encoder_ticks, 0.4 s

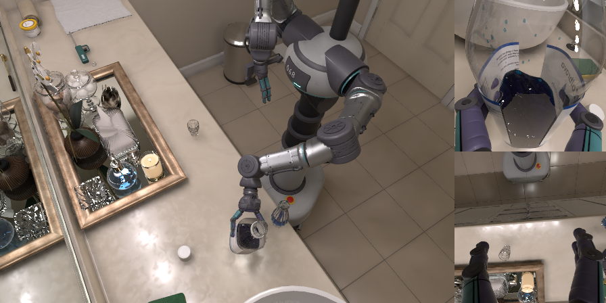R joints 152 -1 54 88 -23 -76 -33, 276 18 251, 0 0 -100, 0 100 0, 83, tips 0 -50 96, 8 49 97, -8 49 97. L joints 107 32 46 79 48 75 38, 494 326 110, 52 71 -47, 85 -50 17, 62, tips 0 36 97, 8 -37 97, -8 -37 97. Torso joints 289. Camera 683 546 918, -28 -48 -83, -86 50 0
3779,2039,2662,3046,1791,1188,1667,83,0,-50,96,8,49,97,-8,49,97,3260,2411,2569,2942,2596,2904,2478,62,0,36,97,8,-37,97,-8,-37,97,289

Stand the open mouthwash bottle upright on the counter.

3780,2040,2662,3047,1792,1189,1668,83,0,-50,96,8,49,97,-8,49,97,3143,2331,2511,2663,2546,2818,2384,48,0,12,94,8,-18,97,-8,-17,97,289
